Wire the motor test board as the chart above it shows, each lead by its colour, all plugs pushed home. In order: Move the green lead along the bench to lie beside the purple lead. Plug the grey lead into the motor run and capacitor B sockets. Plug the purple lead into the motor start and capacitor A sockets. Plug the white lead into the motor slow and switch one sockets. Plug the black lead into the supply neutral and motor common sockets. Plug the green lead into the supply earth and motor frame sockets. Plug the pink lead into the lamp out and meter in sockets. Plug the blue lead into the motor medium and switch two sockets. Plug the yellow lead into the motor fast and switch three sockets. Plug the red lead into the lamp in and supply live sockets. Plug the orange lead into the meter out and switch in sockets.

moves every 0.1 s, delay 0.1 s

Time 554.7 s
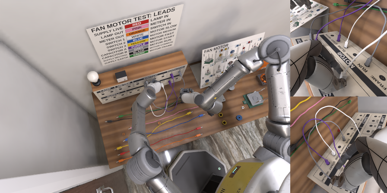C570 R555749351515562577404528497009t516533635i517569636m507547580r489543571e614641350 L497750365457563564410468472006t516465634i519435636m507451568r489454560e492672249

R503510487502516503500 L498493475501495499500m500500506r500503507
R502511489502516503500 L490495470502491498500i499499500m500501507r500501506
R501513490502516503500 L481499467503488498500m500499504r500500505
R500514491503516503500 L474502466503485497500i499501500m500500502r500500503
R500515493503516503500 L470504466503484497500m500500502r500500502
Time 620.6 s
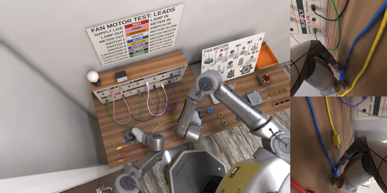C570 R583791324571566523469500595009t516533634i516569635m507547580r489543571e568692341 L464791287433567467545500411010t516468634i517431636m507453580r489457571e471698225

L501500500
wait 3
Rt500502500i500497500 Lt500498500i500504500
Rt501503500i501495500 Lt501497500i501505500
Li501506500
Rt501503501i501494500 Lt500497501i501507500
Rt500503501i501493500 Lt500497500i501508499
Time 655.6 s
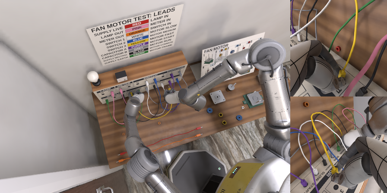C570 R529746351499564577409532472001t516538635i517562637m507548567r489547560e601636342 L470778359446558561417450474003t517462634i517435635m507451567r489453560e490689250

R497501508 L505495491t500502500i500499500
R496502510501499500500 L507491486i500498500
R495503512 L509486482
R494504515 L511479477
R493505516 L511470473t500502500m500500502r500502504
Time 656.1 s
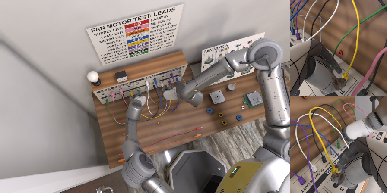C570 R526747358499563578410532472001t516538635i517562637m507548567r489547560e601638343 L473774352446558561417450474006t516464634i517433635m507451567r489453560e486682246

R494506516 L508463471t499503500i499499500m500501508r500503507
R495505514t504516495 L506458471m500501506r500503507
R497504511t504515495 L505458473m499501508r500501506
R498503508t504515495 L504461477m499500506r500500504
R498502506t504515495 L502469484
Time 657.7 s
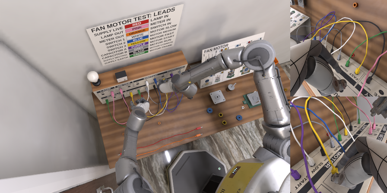C570 R522752370498563578410532472001t516538635i517562637m507548567r489547560e599643345 L477745334446558561417450474008t516467634i516432635m507453580r489456571e483651228

R500499501
hold
Rt504516495
Rt504516495
R500499500t504515495
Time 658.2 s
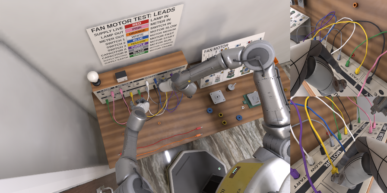C570 R522752371498563578410532472001t516538635i517562637m507548567r489547560e599643345 L477745334446558561417450474008t516467634i516432635m507453580r489456571e483651228

R499499503t504515495
R498499506t504517495i503482493
R498500508t505520494i504479492
R498500508t504522492i504477490
R498500508t505526490i504475489
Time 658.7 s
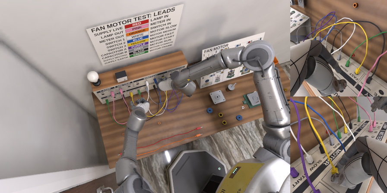C570 R521752373499563577410532472001t516538635i518561636m507548567r489547560e598643345 L477745334446558561417450474008t516467634i516432635m507453580r489456571e483651228

R498500508t505528488i502472486
Rt506530487i502470485
Rt506528488i504471486
Ri505472486
hold
hold
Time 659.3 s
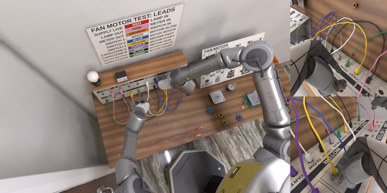C570 R520752374498563577410533472000t517539634i518559636m507548567r489547560e598643345 L477745334446558561417450474008t516467634i516432635m507453580r489456571e483651228

R500499504
Le496507500
hold
Le494511499
L501499500e493513497
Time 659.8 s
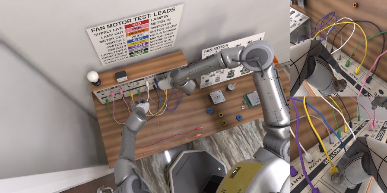C570 R520752374498563577410533472000t517539635i517560636m507548567r489547560e598643345 L477745334446558561417450474008t516467634i516432635m507453580r489456571e482652228

Le493513497
Le493513497
Le492515497
Le491517496
Le492515496
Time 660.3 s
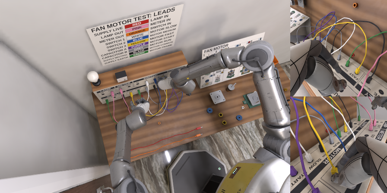C570 R520752374498563577410533472000t516538635i517560636m507548567r489547560e598643345 L477745334446558561417450474008t516467634i516432635m507453580r489456571e478657226

hold
Rt507531487i506472487
hold
hold
R500499503t506528489i505474488 L500500497500498499500
R500499502t503513496i502488496 L499501493501496499500
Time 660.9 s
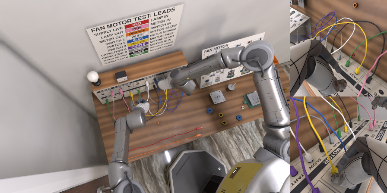C570 R520752374499563577410533472000t516538635i517560636m507548567r489547560e598643345 L477745334446558561417450474008t516467634i516432635m507453580r489456571e477660224

R500499501500500500500t500499500i500500499 L498501488502494499500
R500498500i500501500 L498501484503492499500
R501497496 L496502479503490499500
R502495491t500500499i500501500 L496502476504488498500
R504492485500501500500t500499500i500501500 L496502473505487498500
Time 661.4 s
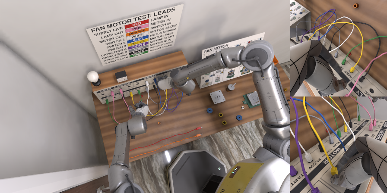C570 R520751374499564577410533472004t516535635i517562636m507548567r489547560e598643345 L474747327440557556420453462008t516467634i516432635m507453580r489456571e478653222

R506491479500503500500t499496499i499506499m500500502r500499502 L495502472504487498500
R511492474501506501500t499495500i498508499r500498505 L495503473504487498500
R515495471501509502500t500498500i499506500m500499507r500499506 L495503474505486498500
R520499470502513503500i500502500m500499504r500499506 L494503474505486498500e498496492
R524502470502516503500i500499500m500499508r500499505e484501493 L493503473504487498500e488505482
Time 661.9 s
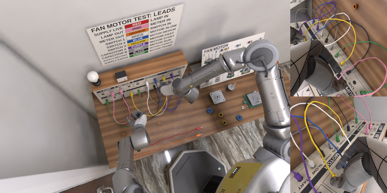C570 R525748363504563577407531479011t515531635i516570636m507548571r489545565e599640344 L471748312430555545431462439008t516467634i516432635m507453580r489456571e485641222

R524503469502517503500r500498504 L492504472504486498500e487508482
R524503469503518503500t500501500m500500506r500499503 L493505473504486498500e488509484
R526504469503518503500 L495507474504487498500e489510487
R526505470502518503500 L495508476505487498500e490512489
R526505471502518502500 L495510477505486498500e487517488
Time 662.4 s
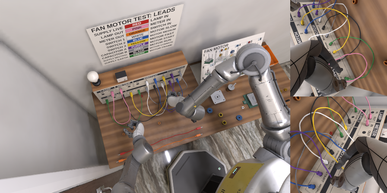C570 R537749348522561576403525507009t515532635i516569636m507547579r489544571e589641339 L466751299423556531446469422008t516467634i516432635m507453580r489456571e478644212

R526505471502518502500 L496512478504486499500e485522487
R525506471502518503500 L495513477504487499500e484525486
R525510472502518503500 L495514478505487498500e484527484
R525513473502518503500 L495515478505486498500e485529485
R525516473502518502500 L495515478505486498500e486531484
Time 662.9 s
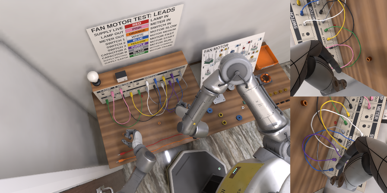C570 R552753330543561566411517542009t516533635i516569636m507547580r489544571e575647333 L462758285420558514469480407008t516467634i516432635m507453580r489456571e470655204

R524517474502518502500 L496514479505487498500e487531482
R524518474502518503500 L495514479504487499500e488532481
R524518475502518503500e475525481 L495515479504487499500e490533483
R524518475502518503500e476521479 L496515481505487498500e492532484
R524518475502518503500e481527486 L497516483505486498500e493533487
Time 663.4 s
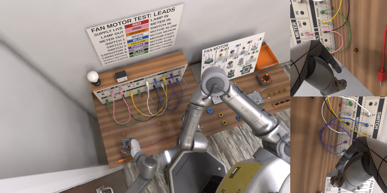C570 R564761316558562553427511567009t516533635i516569636m507547580r489544571e561662326 L459766274421561500491488401008t516467634i516432635m507453580r489456571e464672193

R523519477502518503500e484526487 L497517487504486498500e495534492
R519522483501518503500e486520485 L498518493504487499500
R514524488501517503500e491522493 L500519496504488499500
R508524493501516503500e498528504 L501517499504489499500
R505524497501514503500e501524509 L501515501503491499500
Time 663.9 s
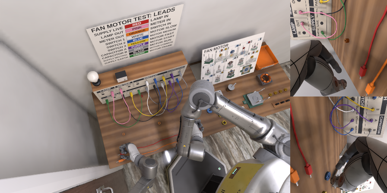C570 R576774303569565533455503589009t516533635i516569636m507547580r489544571e552675319 L457777266426565484519497402008t516467634i516432635m507453580r489456571e461687191

R503518500501511502500 L501510502502494499500
R501511501500507501500 L502506500501496500500
R501505500500503501500 L502501499501498500500
hold
hold
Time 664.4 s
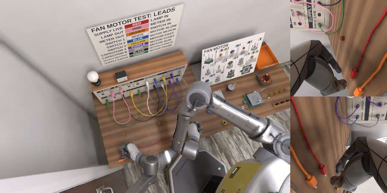C570 R577782302572566522471500596009t516533635i516569636m507547580r489544571e552684321 L457783265429567478529500404008t516467634i516432635m507453580r489456571e461693194

hold
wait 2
R502500501 L502499501
L502499502
hold
hold
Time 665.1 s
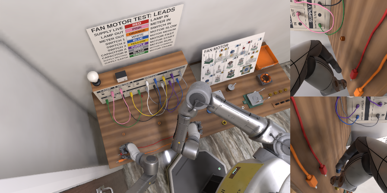C570 R577782302571567522471500596009t516533635i516569636m507547580r489544571e552684322 L457783266429567478529500404008t516467634i516432635m507453580r489456571e461693194

hold
Le500494506
Le503482518
Le505472527
Le508471531
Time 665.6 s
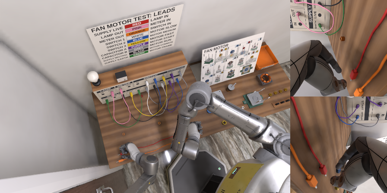C570 R577782302571567522471500596009t516533635i516569636m507547580r489544571e552684322 L457783266429567479529500404008t516467634i516432635m507453580r489456571e462690198

Le510471532
Le510478527
R501499500
hold
hold
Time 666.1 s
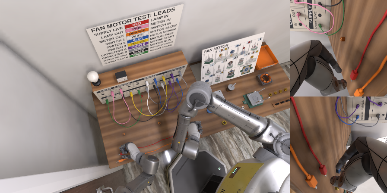C570 R577782303571567522471500596009t516533635i516569636m507547580r489544571e552684322 L457783266429567479529500404008t516467634i516432635m507453580r489456571e466677211

hold
hold
R502503502 L501502500
R502507502500499500500 L500505500e498509498
R501509501 L500507500e497513496
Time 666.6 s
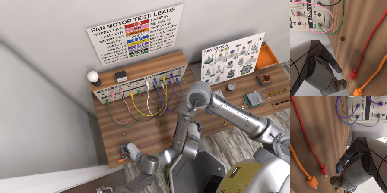C570 R577783303571567522471500596009t516533635i516569636m507547580r489544571e553684322 L457784266429567478529500404008t516467634i516432635m507453580r489456571e466678211

R500509500500499501500 L501508500500500501500e497517496
R501510500 L501509499e497518495
R502510500 L501509500e497515495
R502508500 L502508500e498514496
R501507500 L502507500e498514495
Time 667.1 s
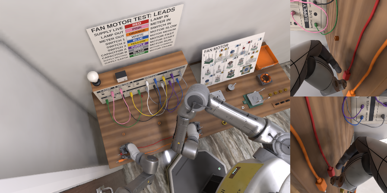C570 R577789303571567523470500595009t516533635i516569636m507547580r489544571e552689321 L456789266429567478529500404008t516467634i516432635m507453580r489456571e465686208

R501506500 L501505500e498513494
R501504500 L501504500500500500500e497510494
R501502500 Le498507496
hold
Li500500501
